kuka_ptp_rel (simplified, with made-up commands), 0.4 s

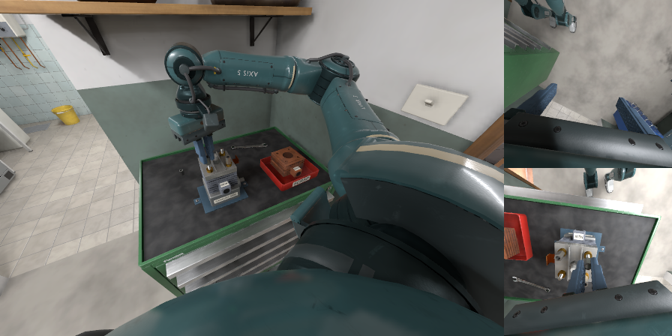R joints 106 54 -91 112 -77 98 -122, 413 -226 190, 0 0 -100, -1 100 0, 12. L joints 1 116 14 106 119 -96 21, 351 416 275, 0 0 -100, 0 100 0, 110. Torso joints 486. Base. Head -46 42. Camera 88 -60 461, 52 -53 -67, -72 -70 0

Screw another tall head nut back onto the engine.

R: PTP_REL {A1 -1.88, A2 0.45, A3 -0.73, A4 0.95, A5 -1.86, A6 -1.76, A7 0.16}
R: GRIP(0.1)
